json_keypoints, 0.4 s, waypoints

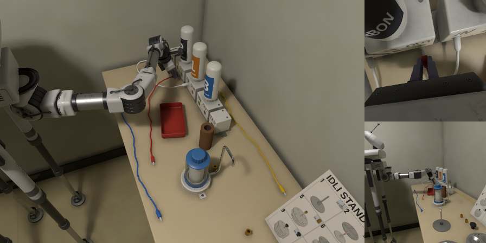R 863 197 48, 38 -1 -93, 0 -100 1, 13. Base. Camera 487 -820 968, 25 59 -77, 93 -37 2
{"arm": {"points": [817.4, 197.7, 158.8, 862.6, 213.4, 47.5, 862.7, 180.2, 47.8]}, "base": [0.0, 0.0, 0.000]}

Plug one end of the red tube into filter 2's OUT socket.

{"arm": {"points": [826.7, 198.5, 157.6, 873.2, 208.2, 46.9, 873.2, 188.0, 47.0]}, "base": [0.1, 0.0, 0.000]}
